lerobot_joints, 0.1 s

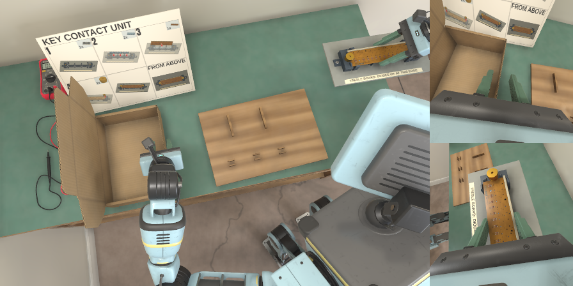R joints 117 75 -52 99 -61 89 -37, 501 -360 200, 25 60 -76, 93 -37 2, 53. L joints 98 61 -36 104 -108 80 12, 623 359 144, 65 -22 -72, -35 -94 -4, 36. Torso joints 280. Base. Camera 353 347 1049, 20 -14 -97, -53 -85 1
{"right_j1.pos": 117.2, "right_j2.pos": 74.9, "right_j3.pos": -51.6, "right_j4.pos": 99.5, "right_j5.pos": -60.7, "right_j6.pos": 88.7, "right_j7.pos": -37.0, "right_grip.pos": 48, "left_j1.pos": 97.6, "left_j2.pos": 60.8, "left_j3.pos": -35.8, "left_j4.pos": 104.3, "left_j5.pos": -108.4, "left_j6.pos": 79.6, "left_j7.pos": 11.6, "left_grip.pos": 32, "t1.pos": 280.5, "forward.pos": 0.0, "left.pos": 0.0, "turn_left.pos": 0.0}

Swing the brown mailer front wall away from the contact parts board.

{"right_j1.pos": 115.8, "right_j2.pos": 69.8, "right_j3.pos": -52.5, "right_j4.pos": 94.7, "right_j5.pos": -64.0, "right_j6.pos": 87.2, "right_j7.pos": -38.9, "right_grip.pos": 39, "left_j1.pos": 97.4, "left_j2.pos": 61.1, "left_j3.pos": -35.7, "left_j4.pos": 104.5, "left_j5.pos": -108.2, "left_j6.pos": 79.3, "left_j7.pos": 11.5, "left_grip.pos": 32, "t1.pos": 280.9, "forward.pos": 0.0, "left.pos": -0.1, "turn_left.pos": 0.0}
